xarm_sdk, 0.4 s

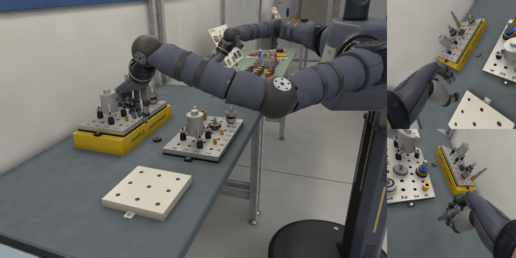R 524 -235 135, 0 0 -100, 87 49 0, 8, tips 15 33 123, 25 62 125, 5 52 124, -10 43 56, -22 42 51. L 690 300 192, 0 0 -100, -70 71 0, 31, tips 15 -23 124, 24 -69 125, 6 -70 125, -10 -40 66, -22 -39 59. Base. Camera 425 1098 504, 13 -91 -40, -99 -12 -4
right.set_servo_cartesian([524.3, -234.8, 135.0, -179.9, 0.1, 119.2])
right.set_gripper_position(75)
right.move_thumb(14.6, 33.5, 123.4)
right.move_index(25.4, 62.2, 124.9)
right.move_middle(5.4, 51.6, 123.9)
right.move_ring(-9.7, 42.7, 55.8)
right.move_little(-21.9, 41.6, 50.9)
left.set_servo_cartesian([690.0, 299.8, 191.7, 180.0, 0.1, -135.5])
left.set_gripper_position(277)
left.move_thumb(15.4, -23.3, 124.2)
left.move_index(23.6, -69.5, 124.8)
left.move_middle(6.4, -69.8, 125.0)
left.move_ring(-9.7, -40.2, 65.7)
left.move_little(-21.7, -39.0, 59.5)
base.move(0.0, 0.0, 0.0)

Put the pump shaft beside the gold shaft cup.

right.set_servo_cartesian([546.4, -135.3, 140.8, -180.1, 0.0, 119.1])
right.set_gripper_position(0)
right.move_thumb(17.6, 56.8, 114.4)
right.move_index(21.4, 45.0, 118.9)
right.move_middle(5.2, 44.9, 120.3)
right.move_ring(-10.6, 42.6, 55.8)
right.move_little(-21.5, 41.5, 51.1)
left.set_servo_cartesian([689.9, 300.0, 191.5, 180.0, 0.1, -135.6])
left.move_thumb(15.2, -23.1, 124.2)
left.move_middle(6.4, -69.6, 125.0)
left.move_ring(-9.7, -40.1, 65.2)
left.move_little(-21.5, -39.0, 59.6)
